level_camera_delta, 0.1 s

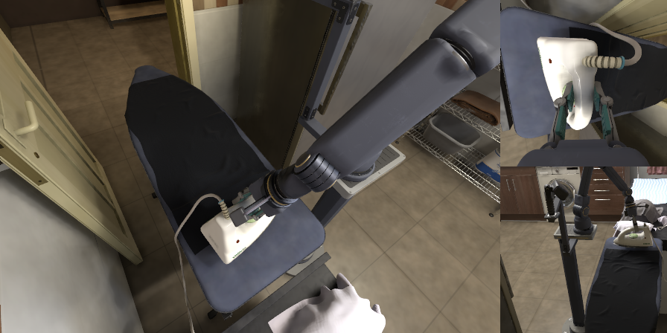R 27 473 234, -41 90 16, -59 -40 70, 31. Camera 1490, 7 80 59, 100 -8 0

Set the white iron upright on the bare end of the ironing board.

R532504466499510503469
